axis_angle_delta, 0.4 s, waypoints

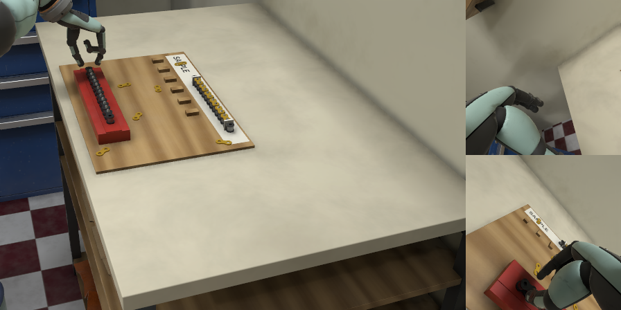R 403 -343 894, -1 -1 -100, 91 -43 0, 11, tips 12 23 105, 12 55 106, 6 38 59. L 465 -56 1175, 0 0 -100, -100 0 0, 81, tips 13 10 103, 18 -89 104, 3 -90 105. Camera -212 -1378 1426, 59 60 -54, 73 -69 4

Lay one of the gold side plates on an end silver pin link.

right position: 0.1 0.0 0.1; rotation: 0.65 0.75 0.05 0.1; gripper: 1.8; thumb: 0.0 -0.8 0.1; index: 0.0 1.1 0.1; middle: 0.0 0.0 0.2
left position: 0.0 0.0 0.0; rotation: -0.73 -0.68 0.01 0.1
